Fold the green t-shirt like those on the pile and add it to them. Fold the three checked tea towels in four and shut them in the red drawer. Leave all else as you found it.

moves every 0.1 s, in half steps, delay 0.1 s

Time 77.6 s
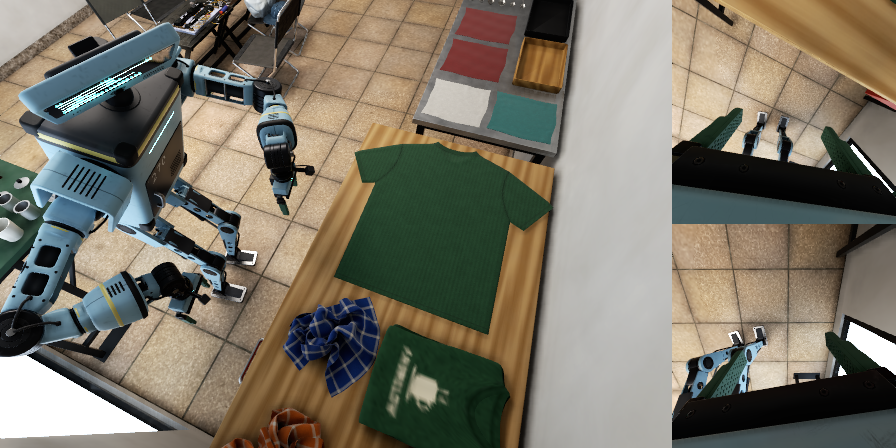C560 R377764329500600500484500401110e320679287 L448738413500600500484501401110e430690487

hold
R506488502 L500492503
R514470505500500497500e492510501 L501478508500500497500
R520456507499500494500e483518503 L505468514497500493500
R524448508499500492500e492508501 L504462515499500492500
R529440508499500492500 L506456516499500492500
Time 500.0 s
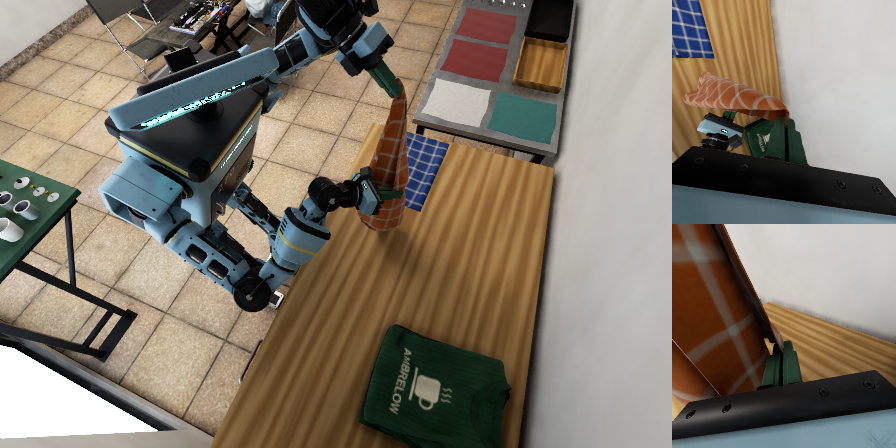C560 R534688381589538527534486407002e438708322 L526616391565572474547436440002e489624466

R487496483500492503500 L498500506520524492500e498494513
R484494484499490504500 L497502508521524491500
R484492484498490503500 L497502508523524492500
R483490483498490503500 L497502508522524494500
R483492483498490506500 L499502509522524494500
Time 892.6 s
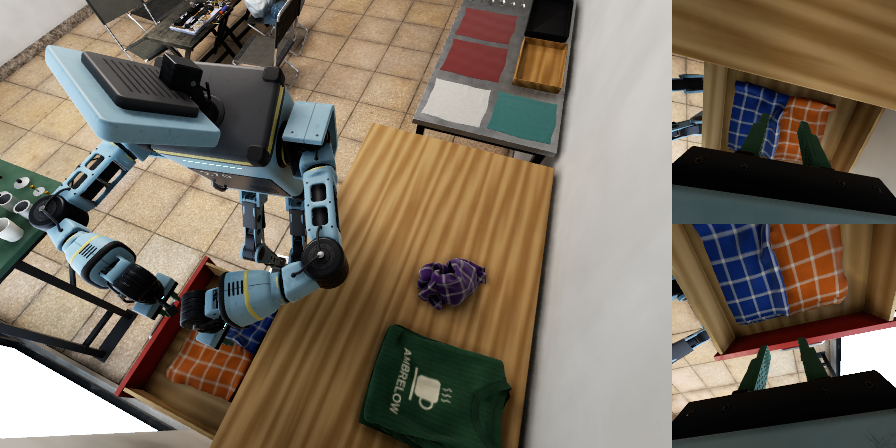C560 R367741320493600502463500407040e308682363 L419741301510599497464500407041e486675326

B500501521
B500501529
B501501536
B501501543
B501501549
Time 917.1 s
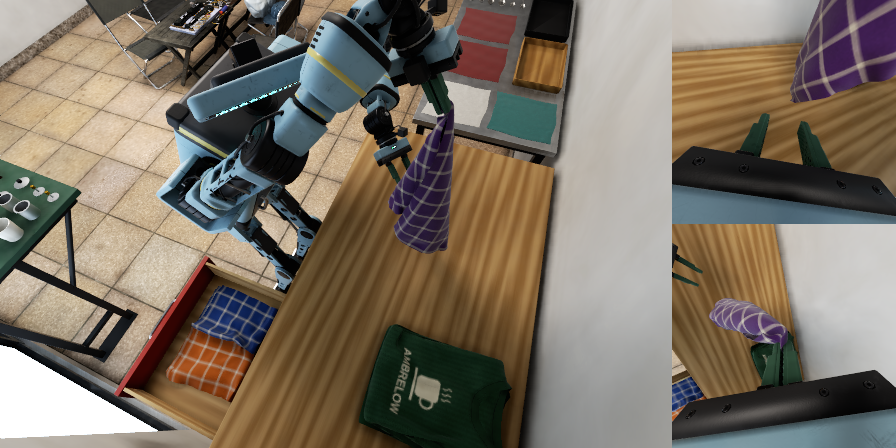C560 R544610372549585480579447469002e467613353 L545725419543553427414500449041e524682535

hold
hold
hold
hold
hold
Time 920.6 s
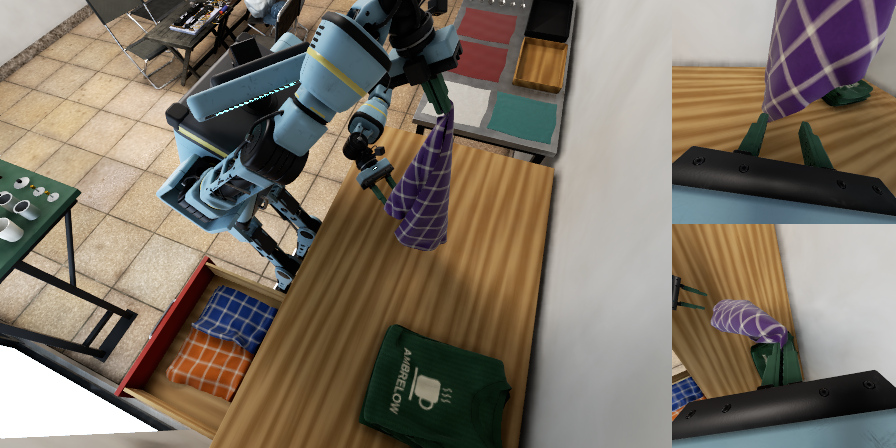C560 R544610372549585480579447469002e467613353 L533726400556533424420500441044e530703513

L471494442488490489500e495550415
L475492445488490489500e490542421
L482488450490492493500
L486480455492494494500
L491476461495494494500
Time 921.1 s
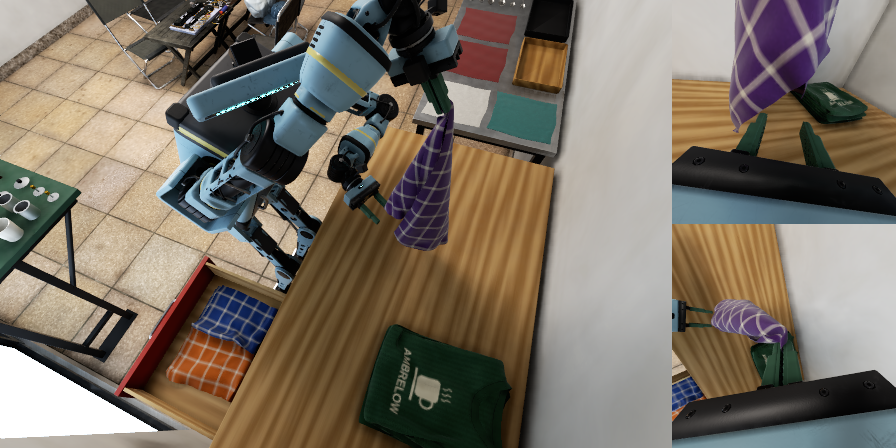C560 R544610372549585480579447469002e467613353 L525723384565518427425500434047e528716491

L494476471
L497484483498498499500
hold
hold
hold
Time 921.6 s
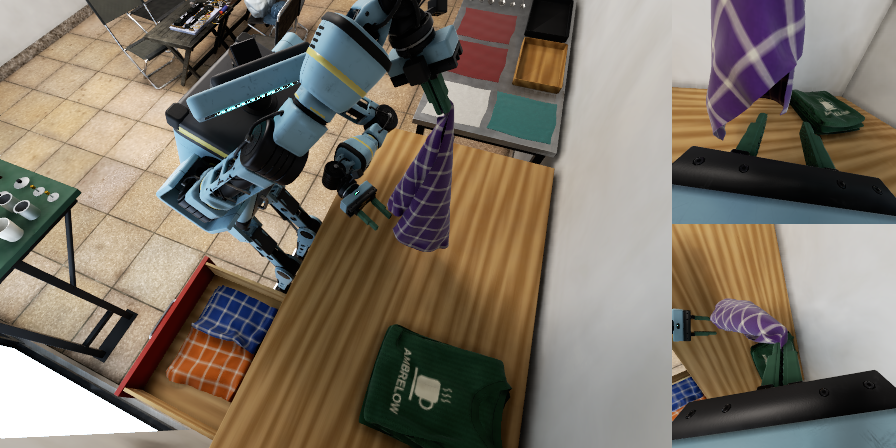C560 R544610372549585480579447469002e467613353 L524719377568514428428500431047e527718482

hold
L510498490500502500500e508486499
L522494479502504501500
L529494474502506501500
L526496474502506501500
L521498481
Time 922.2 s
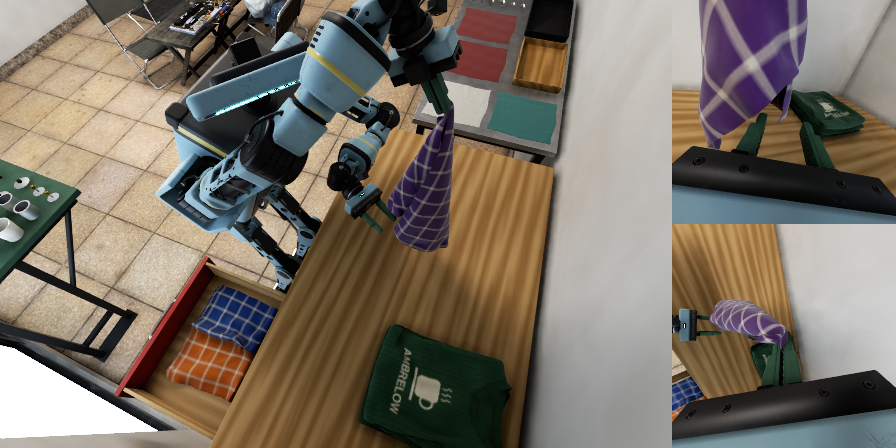C560 R544610372549585480579447469002e467613353 L528718374566515427426500433047e529714481

L516500484499502502497
L516500484500504500500
L516500484500504500500e508488496
L516502484500504500500e508488496
L514502488
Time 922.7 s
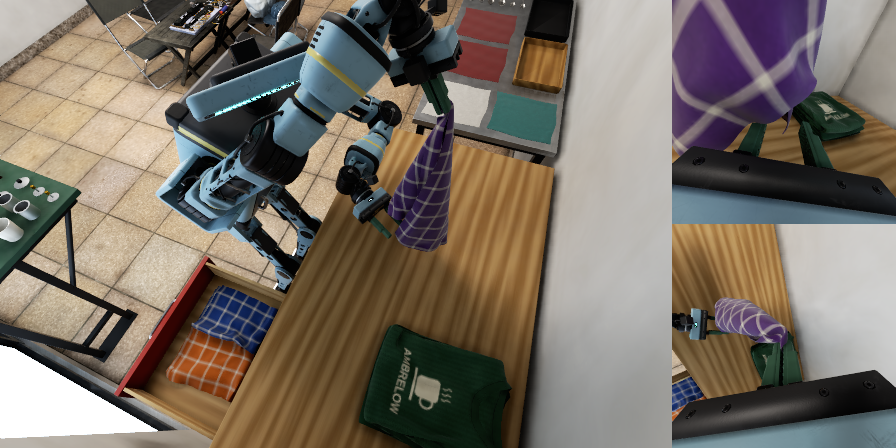C560 R544610372549585480579447469002e467613353 L533718369564516425424500435044e531712480

L509500491
hold
hold
hold
hold
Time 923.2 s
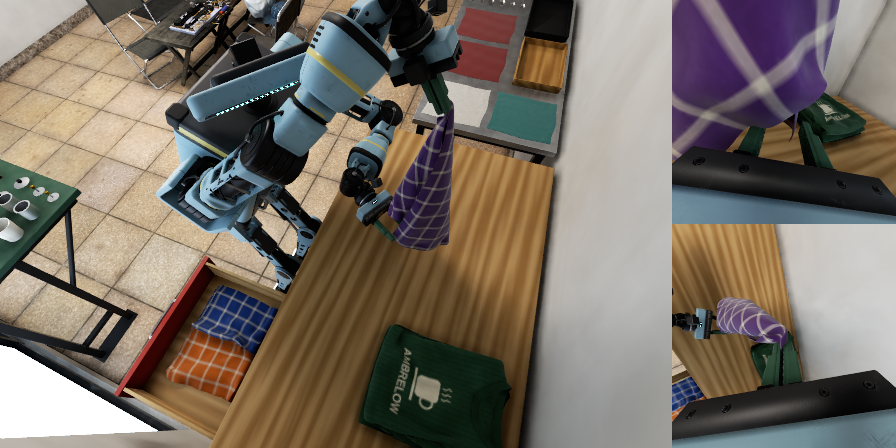C560 R544610372549585480579447469002e467613353 L535718367563516424423500436044e531711479

hold
hold
hold
hold
hold
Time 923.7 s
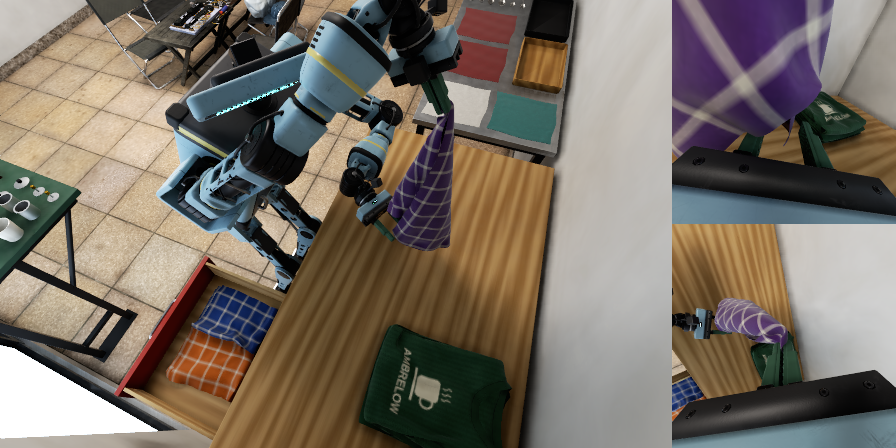C560 R544610372549585480579447469002e467613353 L535718367563516424423500436044e531711479

hold
hold
hold
hold
hold
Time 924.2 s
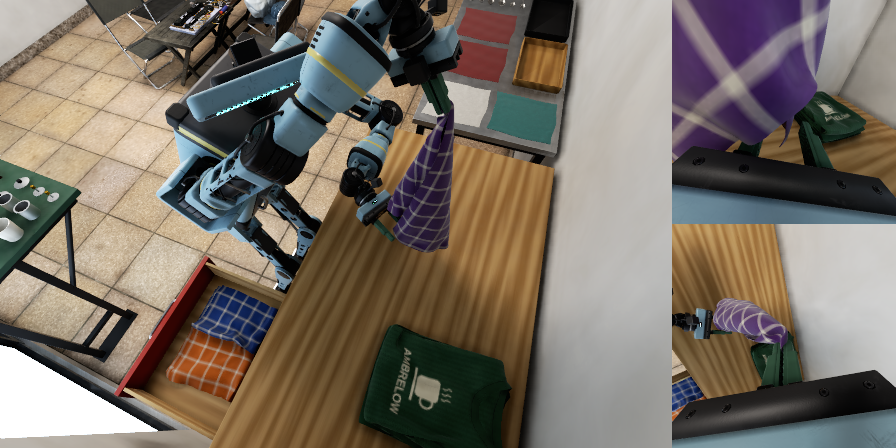C560 R544610372549585480579447469002e467613353 L535718367563516424423500436044e531711479

hold
hold
hold
hold
hold
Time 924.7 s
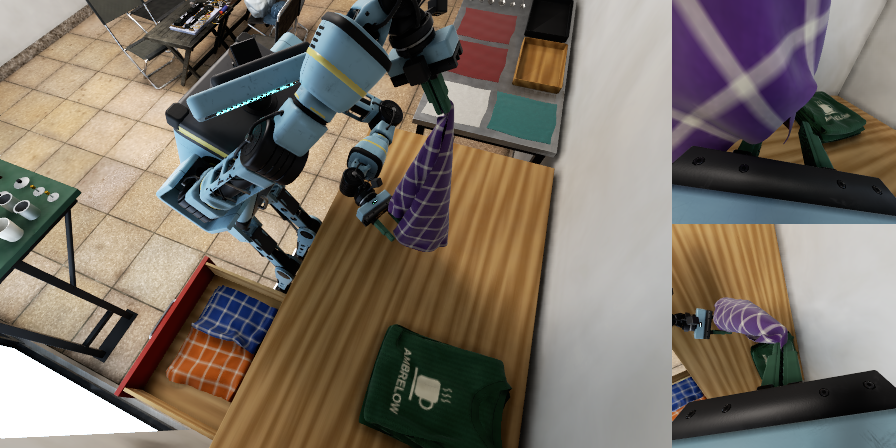C560 R544610372549585480579447469002e467613353 L535718367563516424423500436044e531711479

hold
hold
hold
hold
L500500500500500500492
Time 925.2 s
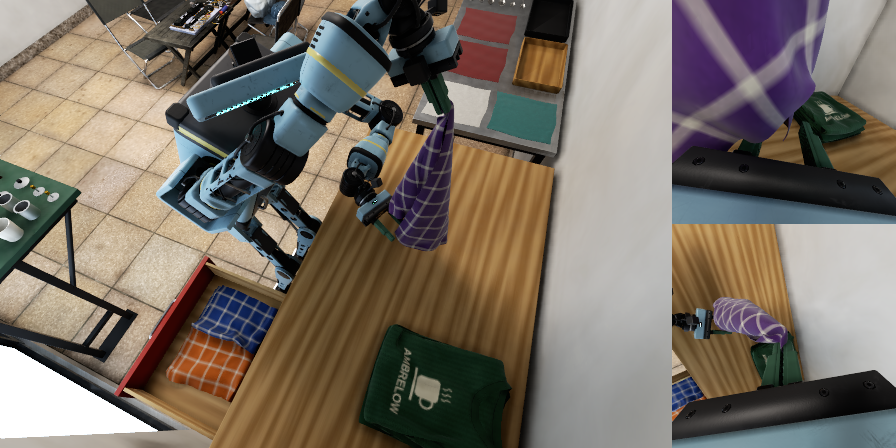C560 R544610372549585480579447469002e467613353 L535718367563516424423500436044e531711479

L500500497500500500483
hold
L500500497500500500491
L500500497
L500500497500500500492
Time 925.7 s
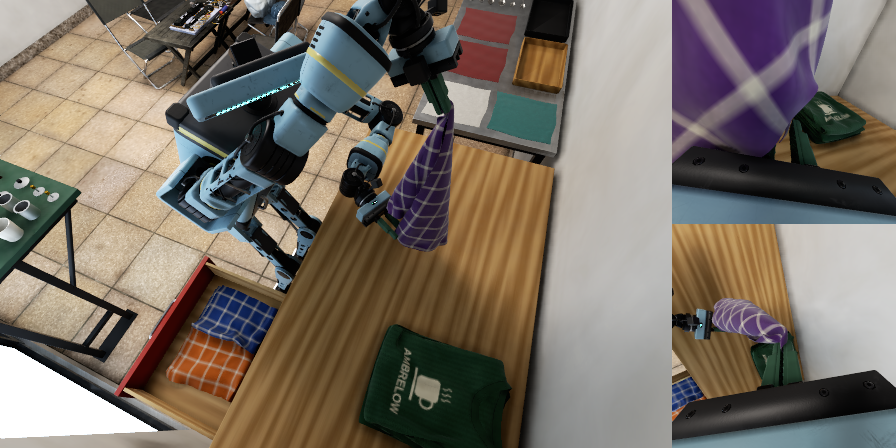C560 R544610372549585480579447469002e467613353 L535718366563516424423500436017e531711479

L501500496
L501500496500500500495
L501500498500500500495
L501500498
hold
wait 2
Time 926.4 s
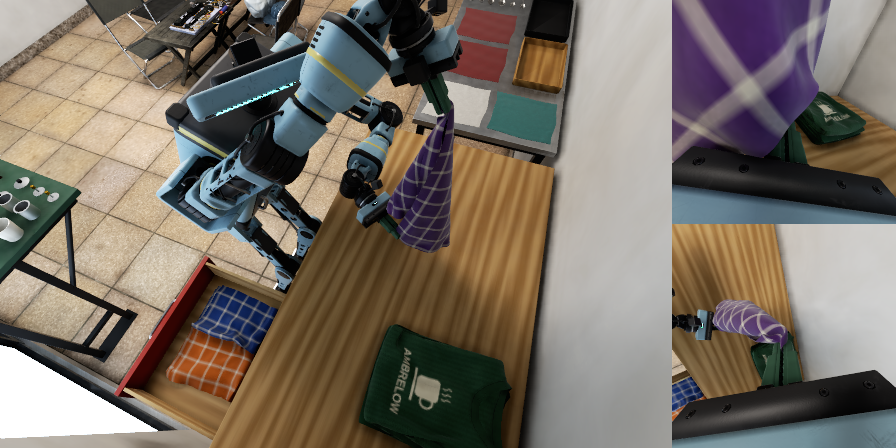C560 R544610372549585480579447469002e467613353 L535718365563516424423500436002e531711478

hold
hold
hold
hold
R505500494 L491498513502510501500
